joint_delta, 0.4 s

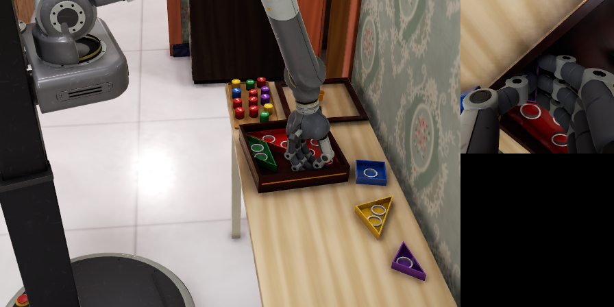R joints 5 70 1 89 -32 20 -109, 638 -82 725, 8 -13 -99, -56 81 -16, 0, tips 0 -11 175, 30 9 178, 0 9 177, -30 9 177. Torso joints 869. Base. Camera -97 -1288 1814, 30 74 -60, 93 -38 0

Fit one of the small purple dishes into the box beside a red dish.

R499499499501500500501504t500496499i500503500m500503500r500503500 B500500500
